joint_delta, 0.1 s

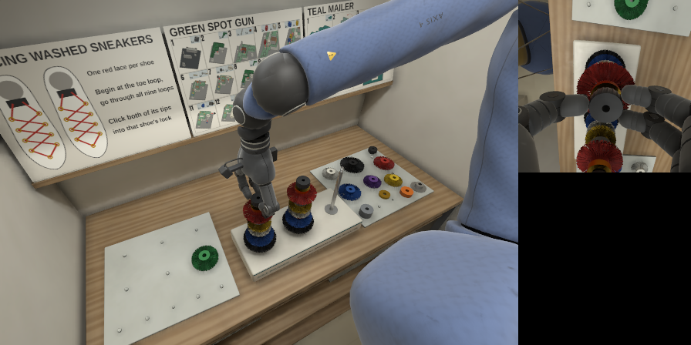R joints 156 30 -123 129 -57 46 -166, 507 -102 1044, 0 0 -100, 99 -13 0, 32, tips 0 -28 159, 15 27 160, -15 27 160. Torso joints 447. Base. Camera 152 131 1542, 61 -41 -68, -57 -82 -2

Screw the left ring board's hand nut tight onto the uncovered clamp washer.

R495502506500494499500496t500498500i500495500m500495500
